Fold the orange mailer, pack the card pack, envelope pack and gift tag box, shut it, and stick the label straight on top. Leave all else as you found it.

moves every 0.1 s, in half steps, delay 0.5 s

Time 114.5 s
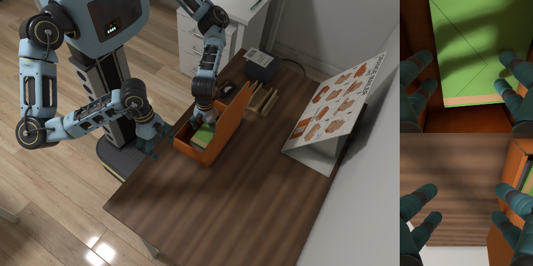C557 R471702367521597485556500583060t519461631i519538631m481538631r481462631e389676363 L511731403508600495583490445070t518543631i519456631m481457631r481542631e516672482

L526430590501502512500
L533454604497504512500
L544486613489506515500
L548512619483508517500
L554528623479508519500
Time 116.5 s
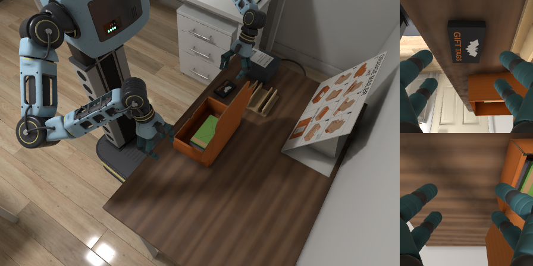C557 R472702367521597485555501583060t519461631i519538631m481538631r481462631e389676363 L539722470469588465574499433070t518543631i519456631m481457631r481542631e517654552

L453552449m500494500
L457552451e504540470
L465548462e504532474
L474542474
L485528487
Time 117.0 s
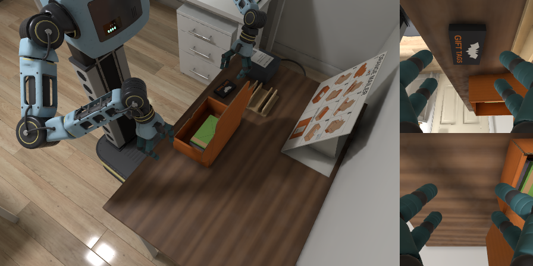C557 R472702367521597485555501583060t519461631i519538631m481538631r481462631e389676363 L538723469469589465574499433076t518546631i519454631m481455631r481545631e517656551

hold
L496504498
hold
hold
hold
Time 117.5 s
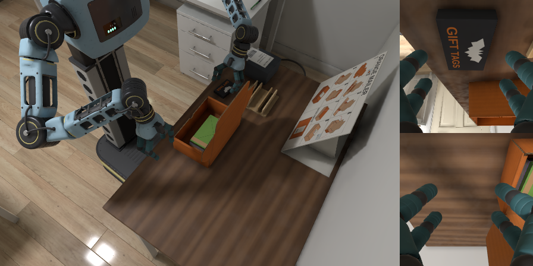C557 R472702367521597485556501583060t519461631i519538631m481538631r481462631e389676363 L530733460469589465574500433082t518550631i519451631m481450631r481549631e518662546

hold
hold
L496498500
hold
hold
L498500500
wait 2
L498506498t500487500i500513500m500512500r500487500
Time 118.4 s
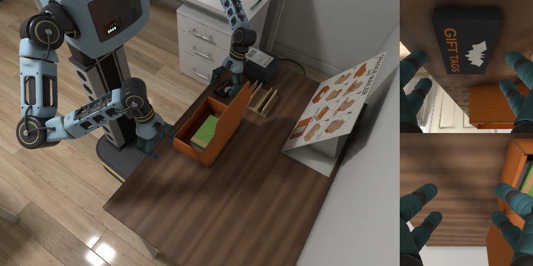C557 R472702367521597485555501583060t519461631i519538631m481538631r481462631e389676363 L530735460469589465574499433082t518550631i519451631m481450631r481549631e518663546

L496510498
L496510498t500488500i500512500m500512500r500487500
Lt500488500i500512500m500512500r500488500
Lt500495500i500511500m500512500r500490500
Lt500495500i500505500m500505500r500495500
Lt500501500i500499500m500505500r500496500
L498500500t500495499i500507499m500506499r500494499
Lt500487498i500519496m500517496r500483496
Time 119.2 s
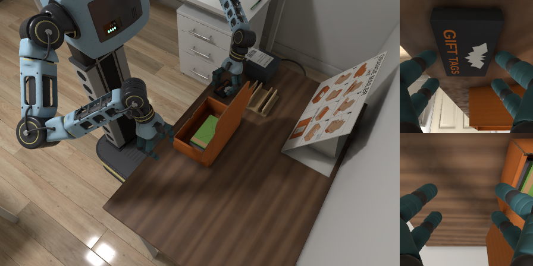C557 R472702367521597485555501583060t519461631i519538631m481538631r481462631e389676363 L529736459469589465574499433057t518536631i519463631m481461631r481537631e517664545

Lt500479495i500530491m500526491r500474491
Lt500479495i500532491m500524491r500476491
Lt500478494i500533490
Lt500482496i500528493m500502500r500498500
Lt500486497i500522495m500495503r500505503
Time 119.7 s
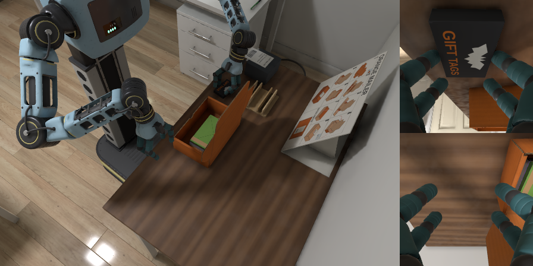C557 R472702367521597485556501583060t519461631i519538631m481538631r481462631e389676363 L529736459469589465574499433051t518533631i519466631m481472631r481527631e517664545

Lt500489498i500517497m500491504r500509504
Lt500491499i500514498m500489504r500511504
R504496500500492500500t500512500i500488500m500488500r500512500 L502486506t500493499i500511498m500489503r500511503
R516488497500476498500 L511462513
R528480494500462498500t500505500i500496500m500496500r500504500 L522438527t500491499i500515498m500499501r500501501
